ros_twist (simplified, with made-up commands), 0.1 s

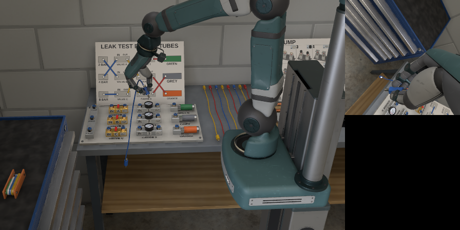R 390 -208 1148, -34 -21 -92, 94 -2 -35, 5, tips 16 34 124, 24 53 125, 7 56 125. Base. Camera 378 1037 1797, -5 -85 -52, -100 6 0

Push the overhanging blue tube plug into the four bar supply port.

twist: {linear: {x: 0.000, y: 0.000, z: 0.000}, angular: {x: 0.00, y: 0.00, z: 0.00}}
gripper: {position: 0.000}
thumb: {thumb_x: 0.000, thumb_y: 0.000, thumb_z: 0.000}
index: {index_x: 0.000, index_y: 0.000, index_z: 0.000}
middle: {middle_x: 0.000, middle_y: 0.000, middle_z: 0.000}
cmd_vel: {linear: {x: 0.139, y: 0.000}, angular: {z: 0.00}}
